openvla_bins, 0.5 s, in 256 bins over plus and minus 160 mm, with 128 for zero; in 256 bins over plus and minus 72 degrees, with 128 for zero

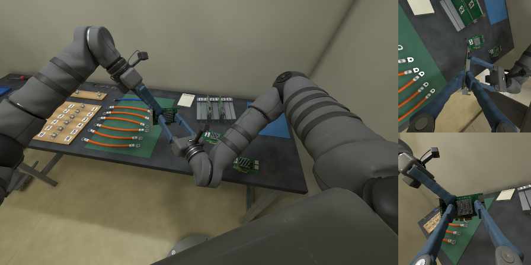R -109 -49 593, -53 -66 53, 78 -14 61, 51. L -150 -82 577, 50 61 62, 62 25 -74, 0. Camera 572, 0 -64 -77

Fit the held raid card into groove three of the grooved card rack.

151 152 113 127 127 129 106 135 121 131 131 123 125 0
